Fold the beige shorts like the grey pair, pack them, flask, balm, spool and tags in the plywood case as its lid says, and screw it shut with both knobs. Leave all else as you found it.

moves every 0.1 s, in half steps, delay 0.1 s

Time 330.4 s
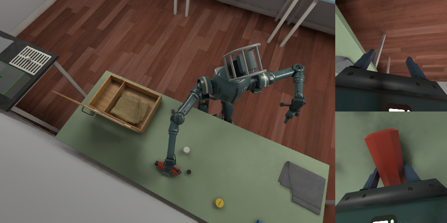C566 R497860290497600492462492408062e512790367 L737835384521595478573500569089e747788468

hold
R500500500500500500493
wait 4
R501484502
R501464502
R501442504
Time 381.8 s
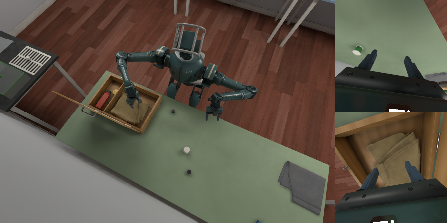C566 R433821410499600500456500410074e413768481 L584821374501591459600500502076e655789417

B502540499
B502540499
B501540500
B501540500
B501540499
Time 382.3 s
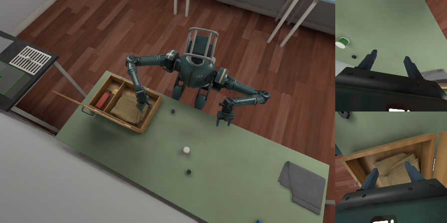C566 R452821400499600500455500411074e433768471 L604821363501591459600500502076e675789407

B502539499
B502538499
B502538500
B501538500
B501537499
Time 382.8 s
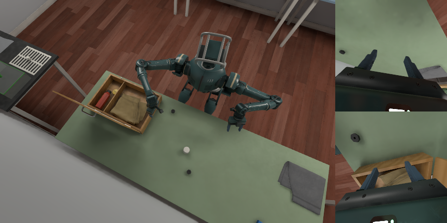C566 R473821389499600500455500411074e451768461 L624821352500591459600500502076e693789396

B501536499
B502536499
B502535500
B501534500
B501533499
